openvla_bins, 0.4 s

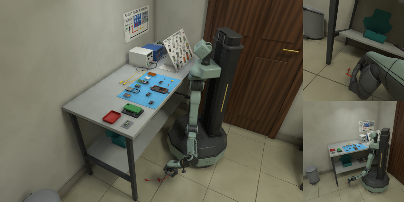R 138 600 1653, -25 88 39, -82 -41 40, 0, tips 23 47 129, 26 62 131, 8 54 76, -13 52 67. Base. Camera 1668, -1 -81 -59

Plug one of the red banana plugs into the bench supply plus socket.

128 103 109 128 128 128 0 128 128 128 128 128 128 128 128 128 128 128 128 128 128 128
